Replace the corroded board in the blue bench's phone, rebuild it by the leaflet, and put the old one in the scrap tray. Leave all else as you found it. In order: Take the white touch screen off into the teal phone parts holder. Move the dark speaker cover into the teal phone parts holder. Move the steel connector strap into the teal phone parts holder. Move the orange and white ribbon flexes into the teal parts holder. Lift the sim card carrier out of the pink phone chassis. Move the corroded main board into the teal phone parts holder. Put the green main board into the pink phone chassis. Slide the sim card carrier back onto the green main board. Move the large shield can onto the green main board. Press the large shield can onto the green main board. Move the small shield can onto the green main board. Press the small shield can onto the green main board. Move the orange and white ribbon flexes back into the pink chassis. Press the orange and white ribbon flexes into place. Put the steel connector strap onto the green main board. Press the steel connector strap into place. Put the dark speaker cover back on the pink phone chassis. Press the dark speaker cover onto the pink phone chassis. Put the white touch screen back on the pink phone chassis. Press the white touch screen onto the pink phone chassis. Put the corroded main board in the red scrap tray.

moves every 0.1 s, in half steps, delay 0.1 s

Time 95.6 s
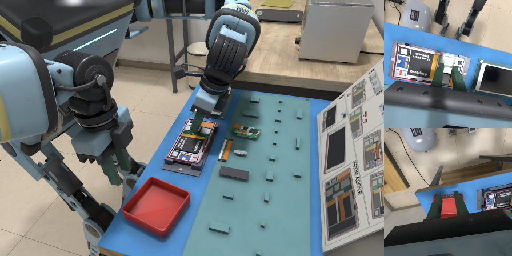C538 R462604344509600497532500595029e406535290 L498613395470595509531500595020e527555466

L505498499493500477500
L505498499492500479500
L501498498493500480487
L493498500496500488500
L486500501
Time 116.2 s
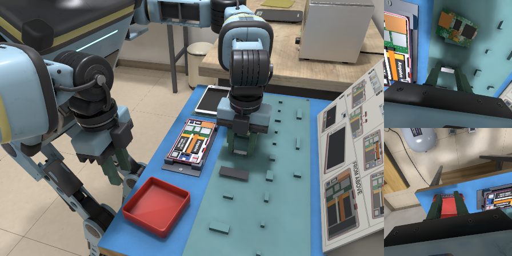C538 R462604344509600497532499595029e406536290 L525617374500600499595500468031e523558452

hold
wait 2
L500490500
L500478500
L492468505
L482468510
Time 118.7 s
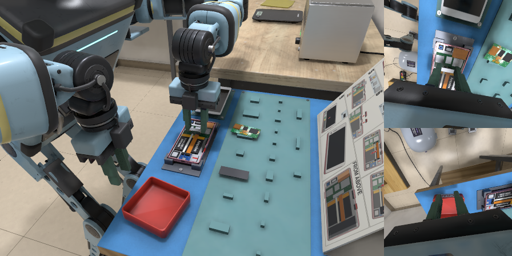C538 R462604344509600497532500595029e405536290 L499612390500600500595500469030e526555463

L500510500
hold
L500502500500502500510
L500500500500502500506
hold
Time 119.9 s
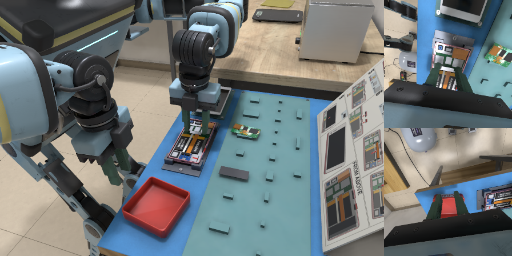C538 R462604344509600497532500595029e406536290 L499612390500600499595500468036e526555463

L500500496500498500500
L497500493
L498504496
L499510497
L500516500
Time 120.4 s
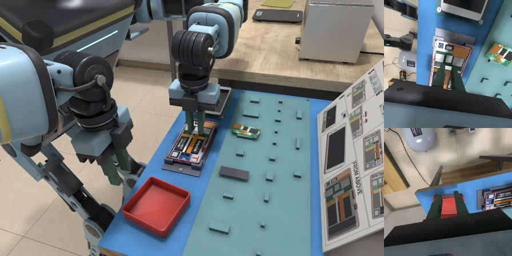C538 R462604344509600497532500595029e405536290 L499613389500600499595500469015e526556462

L500518500
L500522500
L500526500
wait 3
L500512500
L501500498
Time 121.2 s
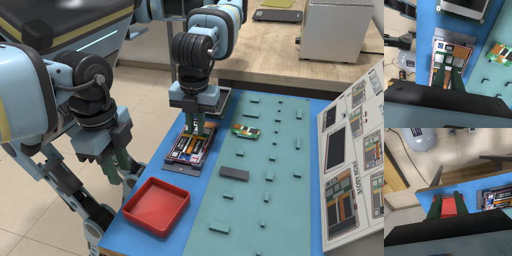C538 R462604344509600497532500595029e406536290 L499614389501600499595499469015e526556462

L506484490
L513474478500500500540e494480483
L529482455500500500540e491486469
L544498431500500500540e485500451
L554508413500502500539e476504435
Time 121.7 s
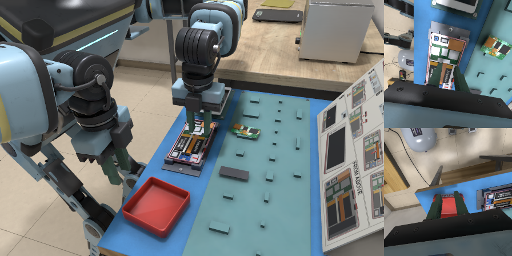C538 R462604344509600497532500595029e406536290 L502610384500600500595500469035e525554458

L559506405
L556508410
L549508422
L537504443
L523502465
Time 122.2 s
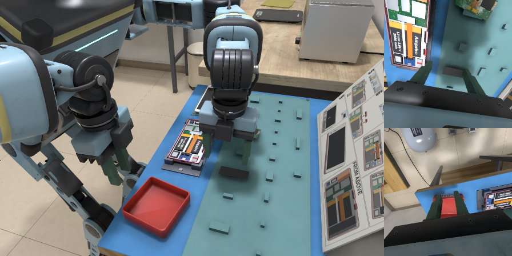C538 R462604344509600497532500595029e406536290 L517612361500600500595500468074e516556438

L511502486
hold
hold
hold
hold
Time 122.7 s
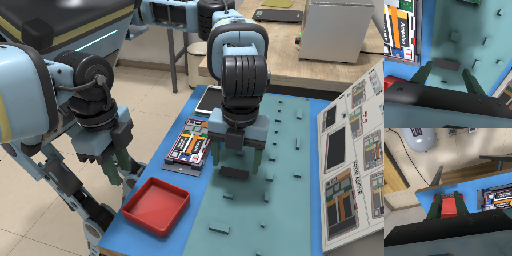C538 R462604344509600497532500595029e406536290 L520612357500600500595500468074e513557434

L498510499
L498520499499502502500
L498522499
L500518500
hold
L499504502
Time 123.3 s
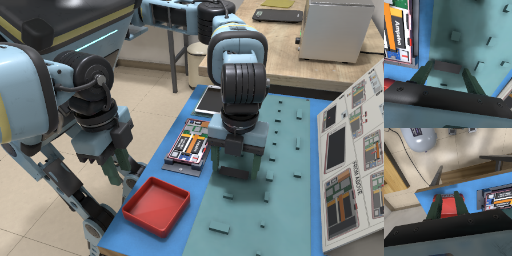C538 R462604344509600497532500595029e406536290 L519617356500600499595500467074e514559434

hold
L500500500500500500483
hold
hold
hold
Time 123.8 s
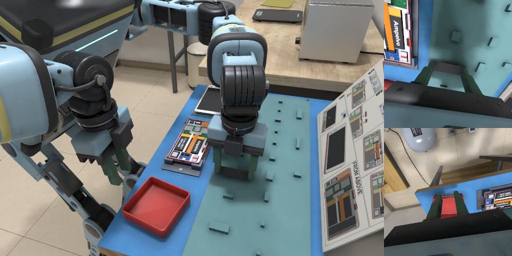C538 R462604344509600497532500595029e406536290 L519617357500600499595500467063e514559434

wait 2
L500490500
L499478502
L493468503
L484466507e506478506
L465478516e511480516
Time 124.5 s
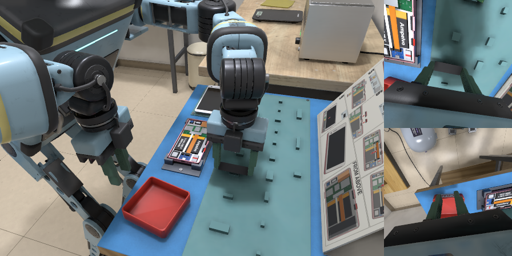C538 R462604344509600497532499595029e406536290 L518612357500600499594500467063e514556435

L441492528e516492524
L421496535e516492528
L415500538
L421500535
L436502529501498503500
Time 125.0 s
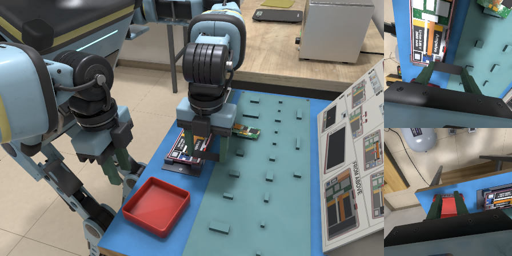C538 R462604344509600497532499595029e406536290 L500610365500600499595499467063e518554441

L459506518
L479510508
hold
L497502501
hold
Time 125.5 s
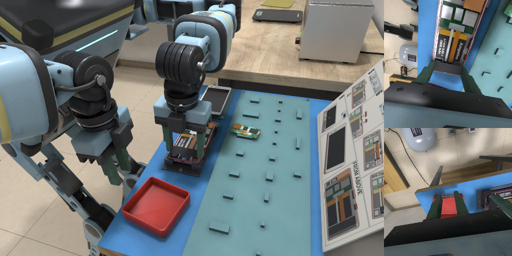C538 R462604344509600497532499595029e406536290 L492611368499600499595501468063e518555442

hold
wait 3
L500504500499500497500
L502510501
L500512500
L500510500
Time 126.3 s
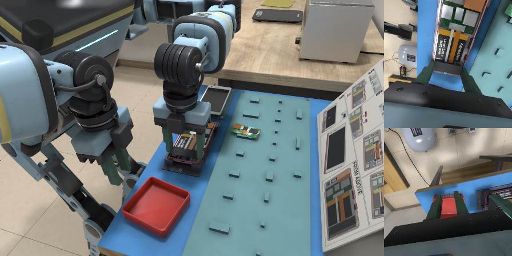C538 R462604344509600497532500595029e406536290 L492612369500600499595499468063e518555442

L500506500
L500502500500500500510
L500500500500500500507
hold
hold
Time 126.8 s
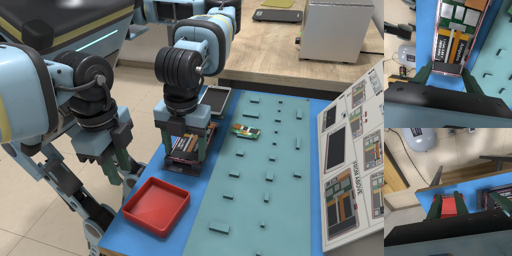C538 R462604344509600497532500595029e406536290 L492613368500600499595499468070e518556442

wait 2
L500496500
L500494500
L500494500
L500498500500500500476
L500500500500498500500
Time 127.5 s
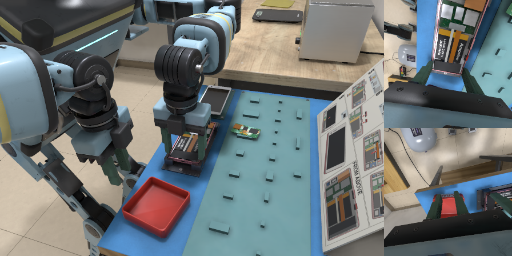C538 R462604344509600497532500595029e406536290 L492612369500600499595499468070e518556442

hold
L502504501
L500510500
L499516502
L499518502
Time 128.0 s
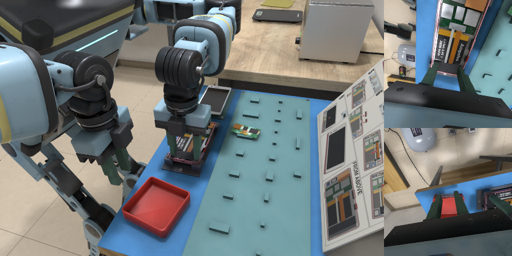C538 R462604344509600497532500595029e406536290 L492613369500600499595499469046e519556442

L499522502503500499500e500502500
L500524500
L499524502
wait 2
L499510502
L501496503
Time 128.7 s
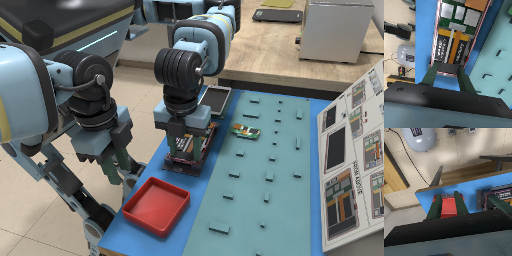C538 R462604344509600497532500595029e406536290 L492614369501600499595499469046e518556441

L503482514
L509472531500500500540
L518482560500500500540
L529496585500500500539
L536504603e537498606
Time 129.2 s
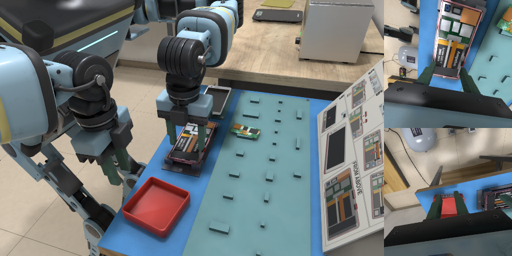C538 R462604344509600497532499595029e405536290 L495610378501600500595499469073e524554453

L537506613e530496613
L536504615e523502621
L538504616e512500624
L538506616
L537506613
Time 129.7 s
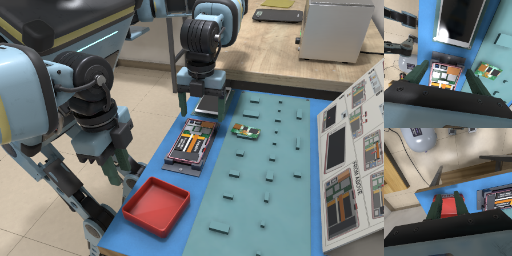C538 R462604344509600498532499595029e405536290 L504611405501600499595499469090e529554479

L534508607
L531502593
L523502567
R500500500 L515502541
L508500519
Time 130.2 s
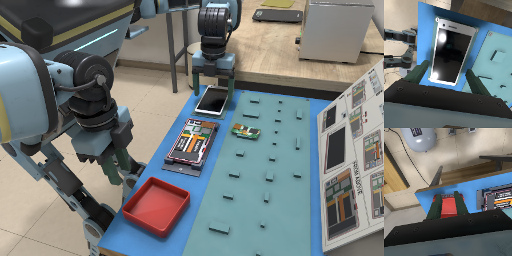C538 R462604344509600497532499595029e406536290 L513612432501600499595499469090e524556508

L501500505
hold
hold
hold
L498492492
L493484480500500500495
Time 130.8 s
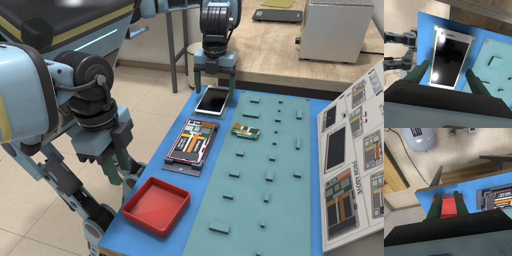C538 R462604344509600497532500595029e406536290 L513612434501600500595499469090e523556511

L485486454e516486446
L477494426e522490416
L468498402e522494392
L463498390499500502500e514494378
L461500386e505496375
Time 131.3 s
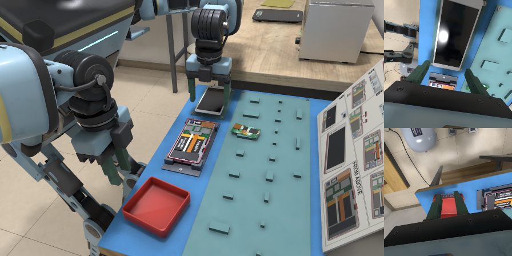C538 R462604344509600497532500595029e406536290 L507609412500600500595500469085e528553487

L461502386e494500373
L462500384e485500377
L463500387e476500381
L466498393e470498394
L469498407
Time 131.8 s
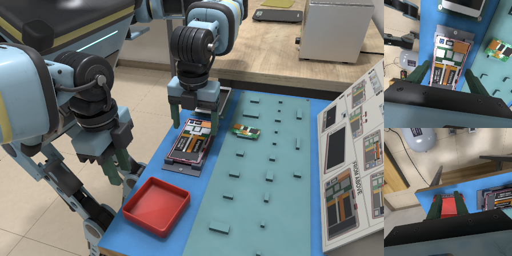C538 R462604344509600497532500595029e406536290 L497610385500600500595500469085e526553460

L479500434
L489500461
L497500482
hold
L501500498
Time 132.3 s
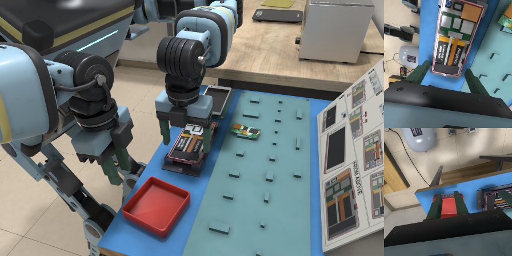C538 R462604344509600497532500595029e406536290 L493610372500600500595500469085e520553444

hold
L500500500
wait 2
L502504508
L505506515500500500460
L506508517502500501460
L504508516502500501460
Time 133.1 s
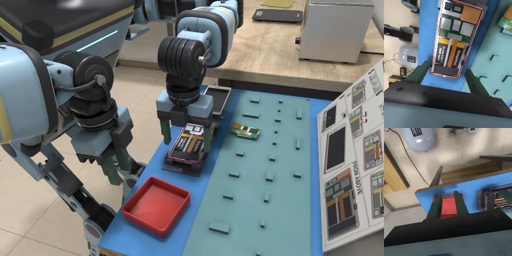C538 R462604344509600497532499595029e406536290 L494610374500600499595500469073e521554447

L503506511500500500473
hold
hold
hold
L500506500
L500510500
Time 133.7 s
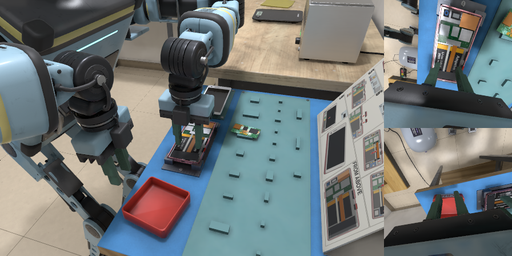C538 R462604344509600497532499595029e406536290 L494611375500600500595500469039e522555448

L500510500
L500508500
L498506499
hold
hold
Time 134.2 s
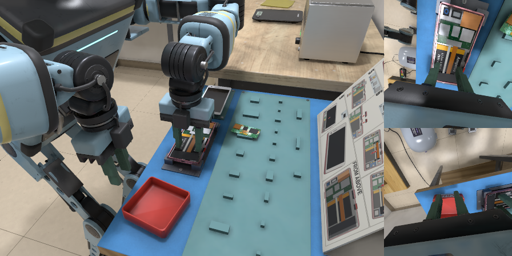C538 R462604344509600497532500595029e406536290 L494614375500600500595500469039e521556448

L499500497
L499500495
L497500493
hold
L501498498
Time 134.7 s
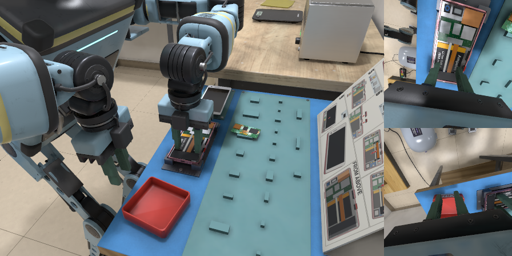C538 R462604344509600497532500595029e406536290 L494614374500600500595500469039e521556447

L501492498
L499486497500500500507
L496486491
L494490483
L497496486
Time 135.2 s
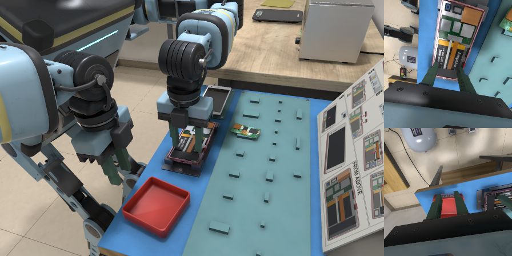C538 R462604344509600497532500595029e406536290 L493611373500600500595500469046e521555446

L499498495
hold
hold
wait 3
L500494500497494501500
L503488499493484500500
